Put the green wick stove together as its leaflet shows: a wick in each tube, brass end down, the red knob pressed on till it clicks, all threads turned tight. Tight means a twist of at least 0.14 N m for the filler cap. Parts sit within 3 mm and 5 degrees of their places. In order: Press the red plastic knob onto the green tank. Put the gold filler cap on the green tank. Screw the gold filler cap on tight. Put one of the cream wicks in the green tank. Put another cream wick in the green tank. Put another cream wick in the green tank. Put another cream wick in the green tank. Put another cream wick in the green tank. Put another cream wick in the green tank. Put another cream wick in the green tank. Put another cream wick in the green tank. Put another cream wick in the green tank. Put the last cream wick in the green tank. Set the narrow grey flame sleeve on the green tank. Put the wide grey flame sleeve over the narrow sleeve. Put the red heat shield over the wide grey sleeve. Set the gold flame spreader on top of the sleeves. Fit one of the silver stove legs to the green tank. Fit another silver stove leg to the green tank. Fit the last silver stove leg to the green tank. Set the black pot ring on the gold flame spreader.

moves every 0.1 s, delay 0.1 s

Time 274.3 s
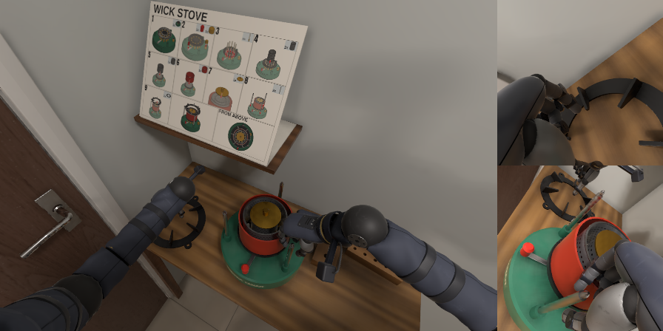C546 R525638315500600500420500560012t515528625i515567626m507543569r490541562l478540556e608605256 L432672364500600500588500453042t515492625i515414626m506456574r490460566l479461560e417620280

R500493500m499500502r500500502l500500502 L500499499500502500500
R500486500m500500502r500500502 L501499496500505500500
R501479499m500500502 L501500492501510501500
R503476496m500500502r500500501l501500501 L502501489502514501500
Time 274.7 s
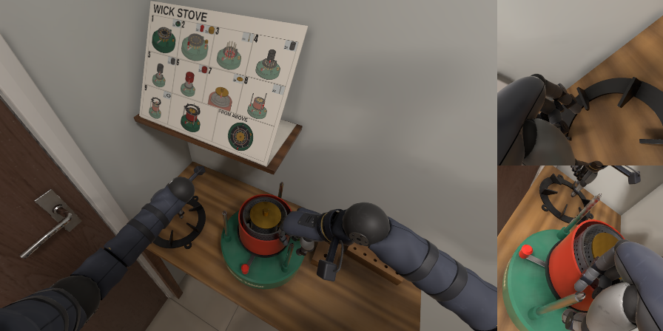C546 R525635315500600500420500560012t515527625i515567626m506543573r490540565l478540558e609604257 L432672363500600500586500448042t515492625i515414626m506456574r490460566l479461560e415620277

R511480488r500500501l501500501 L502502487502517501500
R521490479 L503502486502519501500
R530506473 L502502485502520501500e473492482
R535520472 L502502485502519501500e472490484
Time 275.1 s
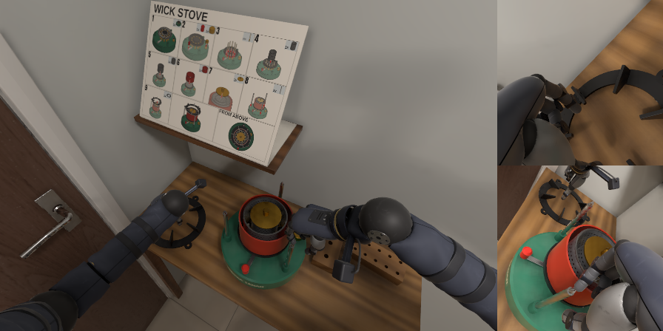C546 R532628309500600500420500560012t515527625i515567626m506543574r490540566l479540559e617599249 L433673358499600503569503428042t515492625i515414626m506456574r490460566l479461560e405618269

R536530474 L501502485502519501500
R534536477 L501503486502519501500
R531541481 L500503486502519501500
R528543483 L500503486502519501500
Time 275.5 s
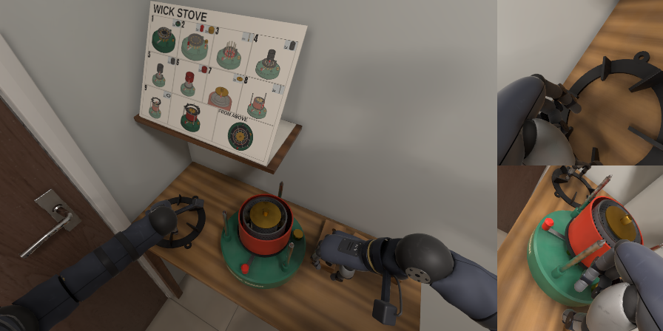C546 R546641299500600500420500560012t515527625i515567626m506543574r490540566l479540559e626591231 L434674352498600507546507412042t515492625i515414626m506456574r490460566l479461560e395613263

R526541484 L499503485502520501500
R523537486 L499504486502520501500
R516528489 L498505489502518500500
R509518493 L498506492502515500500
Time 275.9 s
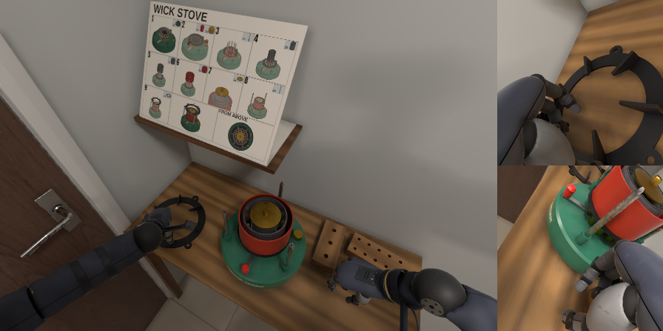C546 R557659292500600500420500560012t515527625i515567626m506543574r490540566l479540559e629587224 L433675346499599511516511402042t515492625i515414626m506456574r490460566l479461560e386607259

R504509497 L498506496501511500500
R501503500 L500505500501507500500
L501503501501504500500
hold
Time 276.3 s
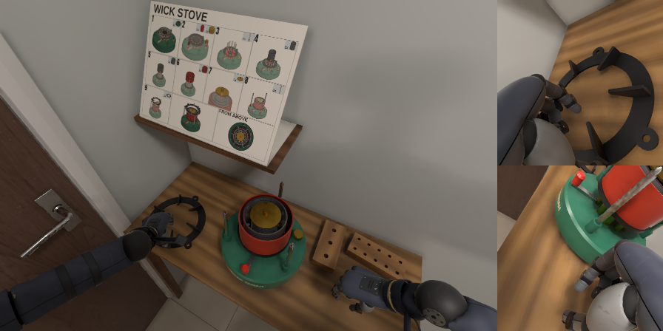C546 R558661291500600500420500560012t515527625i515567626m506543574r490540566l479540559e629587223 L433678345500599512504512401042t515492625i515414626m506456574r490460566l479461560e383604258

hold
hold
hold
Re499498501 Le500496503
R500501500e498496501 Le502494502
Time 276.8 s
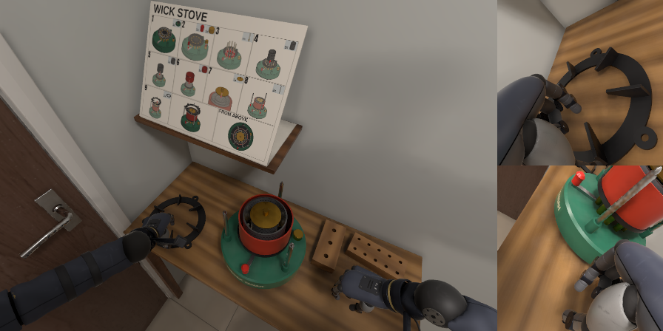C546 R558661291500600500420500560012t515527625i515567626m506543574r490540566l479540559e629587223 L433678345500599512504512401042t515492625i515414626m506456574r490460566l479461560e383604258

Re497494501 Le505494500
Re496493501 L500501500e507494499
Re496492501 L500501500e508492499
Re495491501 Le509491499
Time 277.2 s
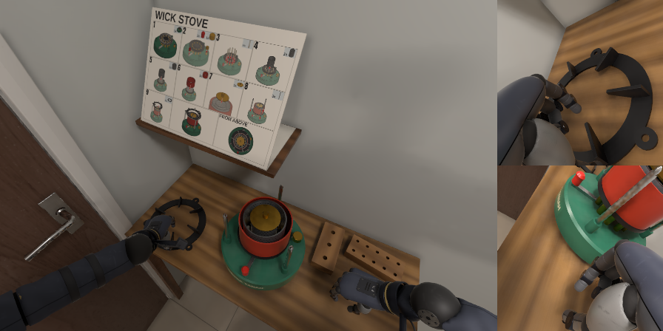C546 R558667291500600500420500560012t515527625i515567626m506543574r490540566l479540559e627589224 L433683345500599512504512401042t515492625i515414626m506456574r490460566l479461560e386606258

Re494490501 Le510490499
Re494490501 Le511490499
Re494490501 Le511490499
Re494490502 Le511490499
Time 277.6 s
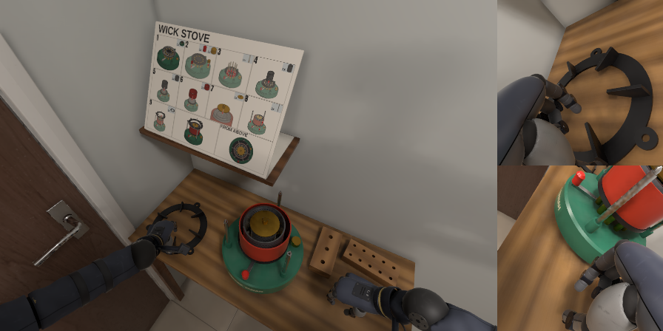C546 R558675291500600500420500560012t515527625i515567626m506543574r490540566l479540559e625593224 L433691345500599512504512401042t515492625i515414626m506456574r490460566l479461560e390610258

Re494489502 Le511490500
Re494490502 Le510491500
R500499500e495492501 Le509492500
Re496494501 L500499499e507494500
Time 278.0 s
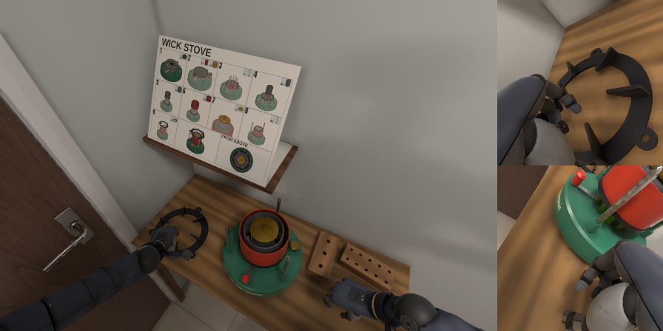C546 R558684291500600500420500560012t515527625i515567626m506543574r490540566l479540559e623598225 L433700345500599512504512401042t515492625i515414626m506456574r490460566l479461560e394614258

Le505496500
hold
hold
hold
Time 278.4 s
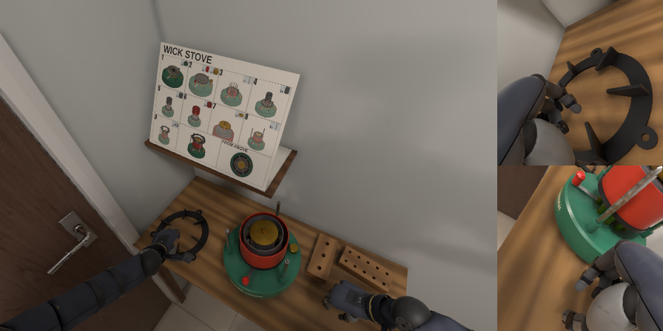C546 R558686291500600500420500560012t515527625i515567626m506543574r490540566l479540559e622599225 L433702345500599513504513401042t515492625i515414626m506456574r490460566l479461560e395615258

L499506499499500500500
L499512499
L500515499
L500514500500500501500
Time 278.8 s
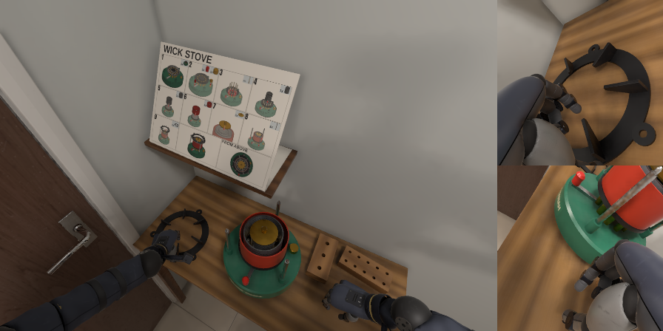C546 R558686291500600500420500560012t515527625i515567626m506543574r490540566l479540559e622599225 L433706345500599512504512401042t515492625i515414626m506456574r490460566l479461560e398617258

L500509500
hold
hold
hold
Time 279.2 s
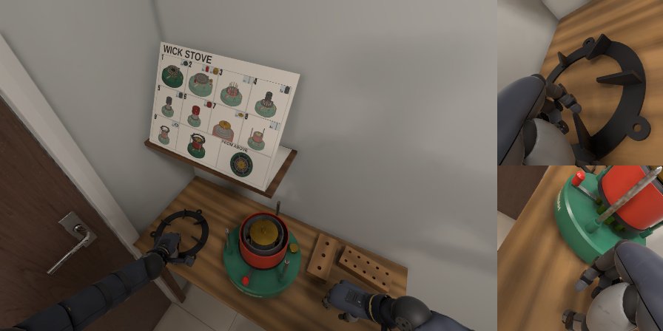C546 R558686291500600500420500560012t515527625i515567626m506543574r490540566l479540559e622598225 L433709345499599512503512401042t515492625i515414626m506456574r490460566l479461560e399618258

Lt500495500i500504500
hold
Li500504500
Lt500497500i500504500
Lt500497500i500504500
Lt500497500i500505500
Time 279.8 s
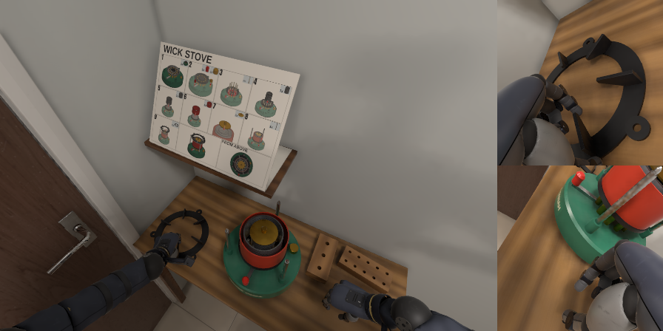C546 R558686291500600500420500560012t515527625i515567626m506543574r490540566l479540559e622598225 L433709345499599512503512401034t515486625i515420626m506456574r490460566l479461560e399618258

Lt500497500i500505500
Lt500496500i500500499
Lt500497499i500504499
Lt501490498i501512498m500500498r500500498l500500498
Lt502483497i502520497m500500497r500500497l501500497
Lt502481496i502521496m500500497r500500497
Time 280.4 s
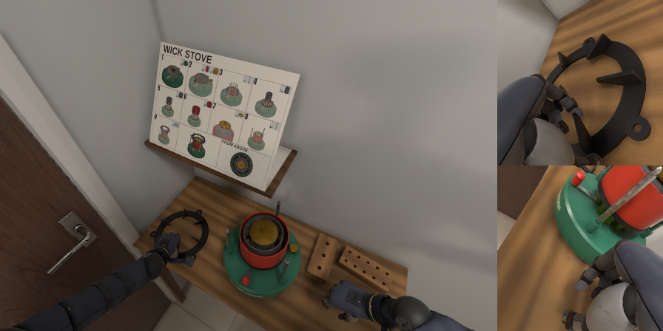C546 R558686291500600500420500560012t515527625i515567626m506543574r490540566l479540559e622598225 L433709344499599511503511401029t515483624i515424625m506456573r490460564l479461558e399618258

L500495500t502479496i502520496m500500497r500500497l501499497
L500488500m500500497r500500497
L501475501m500500497r500500497l500500498
L504460501m500500497r500500497l500500498
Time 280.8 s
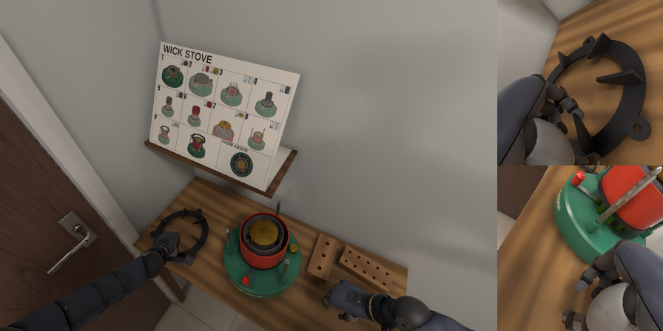C546 R558686291500600500420500560012t515527625i515567626m506543574r490540566l479540559e622598225 L433704344499599511504511401028t515483624i515425625m506456569r490460561l479460555e396616258

L509448500
L514444499m500500497r500499497l500499498e478480504
L519445499e483483507
L523446499m500500497l500499498e490488508
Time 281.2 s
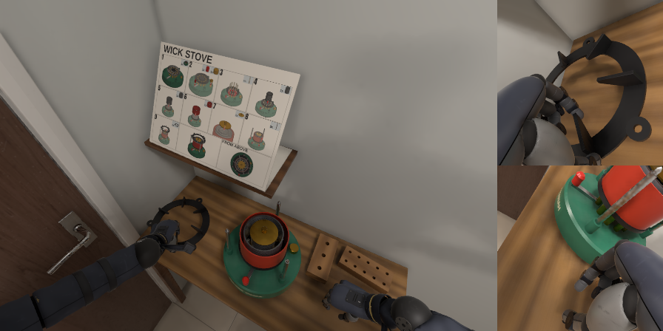C546 R558686291500600500420500560012t515527625i515567626m506543574r490540566l479540559e622598225 L440679344499599511504511401028t515483624i515425625m506456565r490459557l478459552e388608259

L527448498e496493508
L530449497m500499498r500499499l500499499
L534452494
L537455492
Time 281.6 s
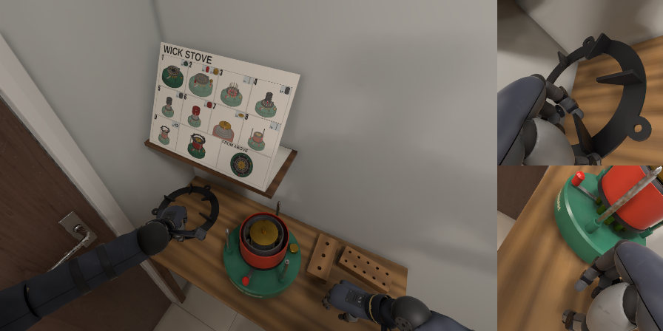C546 R558686291500600500420500560012t515527625i515567626m506543574r490540566l479540559e622599225 L451661343499599511504511401029t515483624i516425625m506455563r490458557l478458551e388608263

L541460489r499499499
L545464486e528517516
L547470484500501500500e534519517
L549476482e540522515
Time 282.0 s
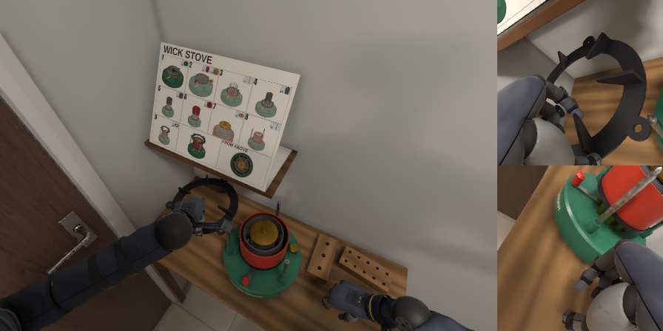C546 R558686291500600500420500560012t515527625i515567626m506543574r490540566l479540559e622599225 L472645336499599510503510401029t515483624i516425625m506455563r489458556l478458551e399615270

L551484479e546522512
L553490477e549520509
L553496476e549518505
L553502476e549516501
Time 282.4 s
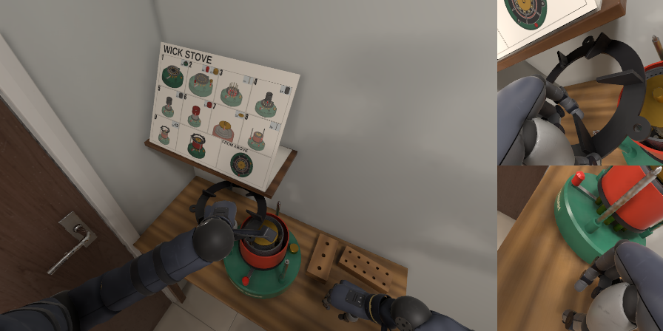C546 R558686291500600500420500560012t515527625i515567626m506543574r490540566l479540559e622599225 L491642328499599510503510401029t515483624i516425625m506455563r489458556l478458551e420623274

L549507479e545512498
L544512482e538508496
L532514488
L517515494
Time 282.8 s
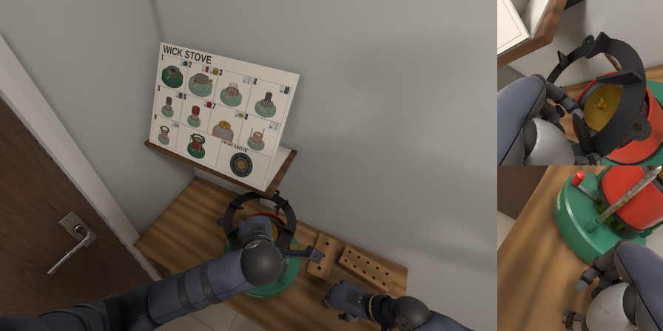C546 R558686291500600500420500560012t515527625i515567626m506543574r490540566l479540559e621599225 L510647320499599510503510401029t515483624i516425625m506455563r489458556l478458551e436627272

L505511498
hold
L499500499
hold
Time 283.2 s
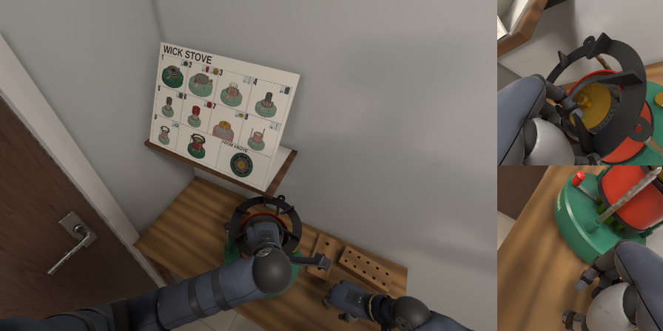C546 R558686291500600500420500560012t515527625i515567626m506543574r490540566l479540559e622599225 L511650320499599510503510401029t515483624i516425625m506455563r489458556l478458551e437628271

L500499500502500500500
hold
hold
L498500499
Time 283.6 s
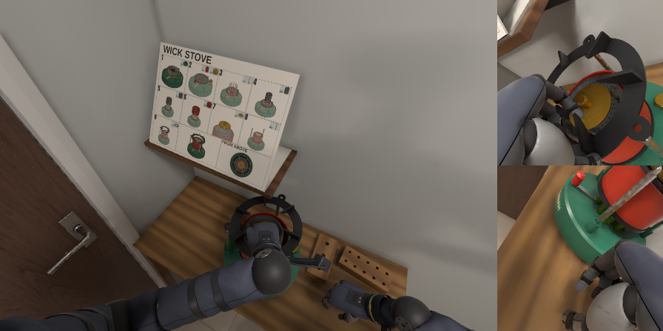C546 R558686291500600500420500560012t515527625i515567626m506543574r490540566l479540559e622599225 L511650320499599511503511401029t515483624i516425625m506455563r489458556l478458551e436628271

L498501499500500501500
L498502498
L499502499501499501500
L499501499
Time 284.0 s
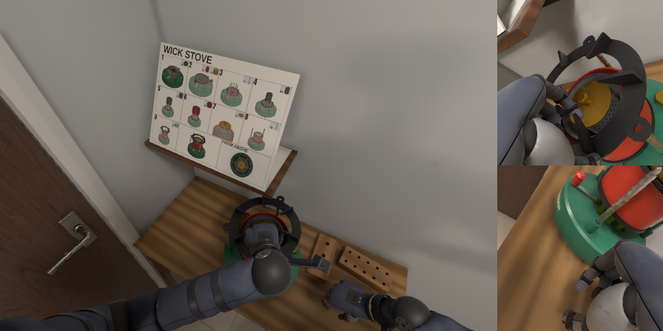C546 R558686291500600500420500560012t515527625i515567626m506543574r490540566l479540559e622599225 L510651320498599511503511401029t515483624i516425625m506455563r489458556l478458551e436628271

hold
hold
L500501500
L501503500500500501500
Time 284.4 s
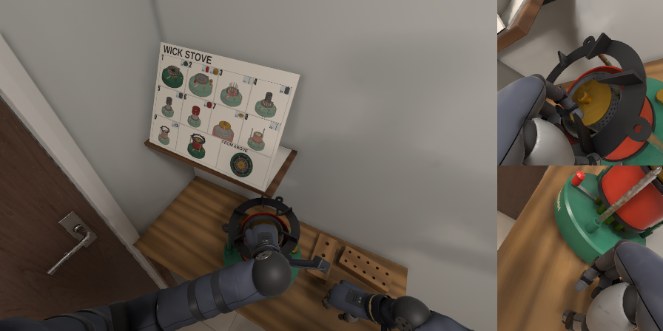C546 R558686291500600500420500560012t515527625i515567626m506543574r490540566l479540559e622599225 L510652320498599511503511401029t515483624i516425625m506455563r489458556l478458551e436628271

L501505499
L500505500
hold
L500500500
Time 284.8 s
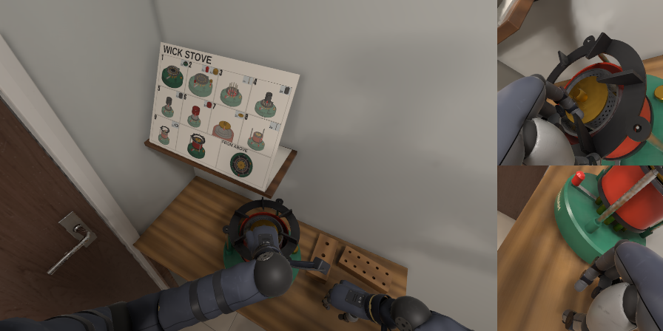C546 R558686291500600500420500560012t515527625i515567626m506543574r490540566l479540559e622599225 L510654320497599510503510401029t515483624i516425625m506455563r489458556l478458551e436628270

hold
hold
L500501499
L500504499
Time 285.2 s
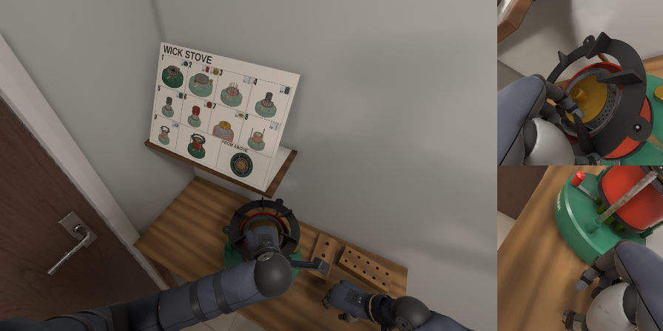C546 R558686291500600500420500560012t515527625i515567626m506543574r490540566l479540559e622599225 L510654320497599510503510401029t515483624i516425625m506455563r489458556l478458551e436628270

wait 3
L500500500t501489499i501510499
Lt500499500i500501500
Lt500502500i500499500
L499500500500500500500t500502500i500498500
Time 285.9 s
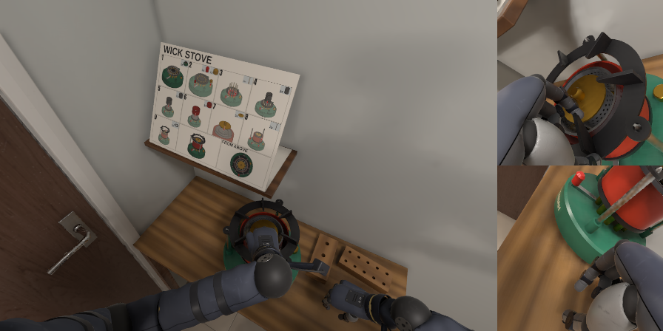C546 R558686291500600500420500560012t515527625i515567626m506543574r490540566l479540559e622599225 L510655320497599510503510401032t515486624i516423625m506455563r489458556l478458551e436628270

L499501500t500503500i500497500
Lt500507500i500492500m500501503r500501502l500501501
Lt501507500i500492500m500501507r501503503l501502505
Lt500505500m500502507r500502506l500501503
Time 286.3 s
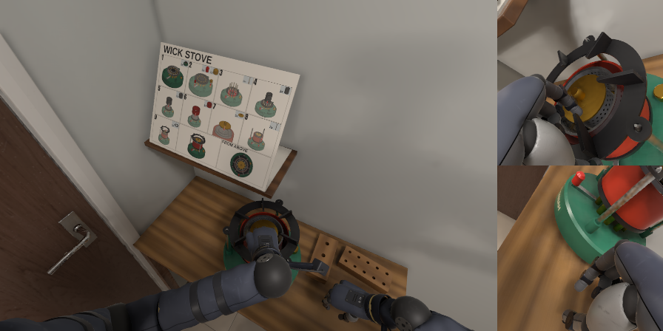C546 R558686291500600500420500560012t515527625i515567626m506543574r490540566l479540559e622599225 L510655320497599510503510401042t515492624i515415625m506456568r490460559l478460554e436628270

Lm500500506r500501504l501502504
Lm500500505l501502503
L500496500r500500502l501501503
L500490500t500499500r500500502
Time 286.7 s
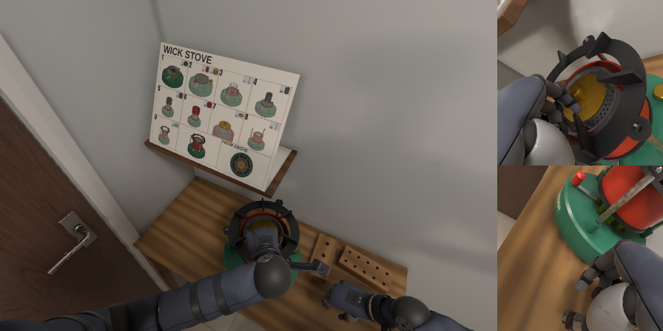C546 R558686291500600500420500560012t515527625i515567626m506543574r490540566l479540559e622599225 L510655320497599510503510401043t515493624i516414625m506457573r490460562l479462557e436628270

L499483500r500500502l500500502
L497478501r500500502e501497509
L488480504r500500502
L474488509
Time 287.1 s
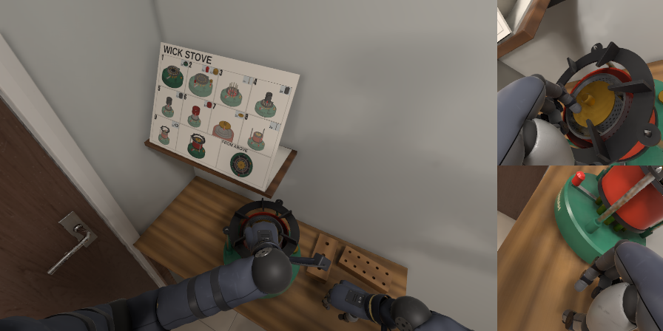C546 R558686291500600500420500560012t515527625i515567626m506543574r490540566l479540559e622599225 L508647320497599510503510401043t515493624i516414625m506457574r490460565l478462559e435627273

L462497513
L454504515
L451510516e451488495
L451513516e450484495
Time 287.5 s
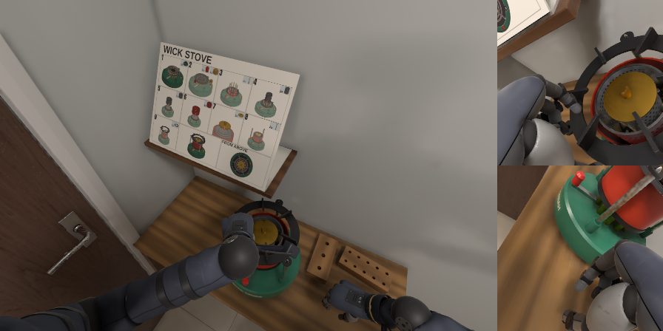C546 R558686291500600500420500560012t515527625i515567626m506543574r490540566l479540559e622599225 L490648326497599510503510401043t515493624i516414625m506457574r490460565l478462559e418624271

L451514516
L452514516
L452515515
L452516515
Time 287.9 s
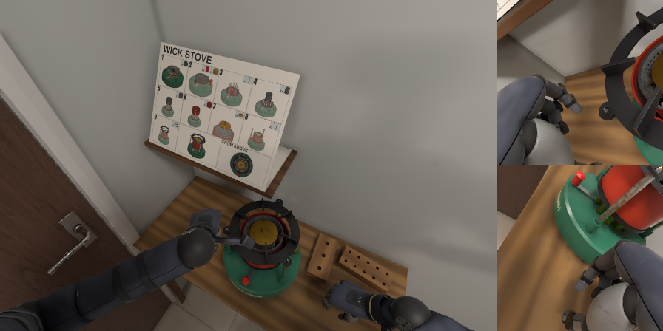C546 R558686291500600500420500560012t515527625i515567626m506543574r490540566l479540559e622599225 L467655334497599510503510401043t515493624i516414625m506457574r490460565l478462559e399616267

L452517515e464474493
L452517516
L454516515
L458515514
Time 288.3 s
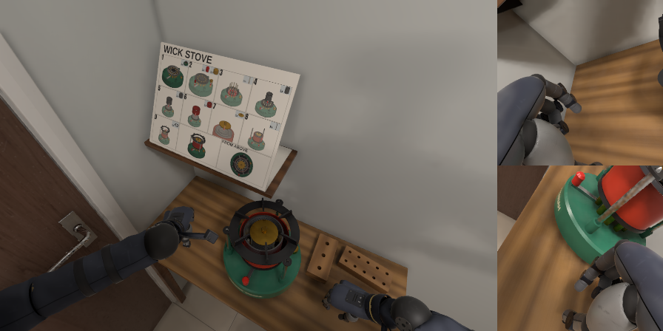C546 R558686291500600500420500560012t515527625i515567626m506543574r490540566l479540559e622599225 L449661340497599510503510401043t515493624i516414625m506457574r490460565l478462559e386605264

L467513511
L478510507
L488506503
hold
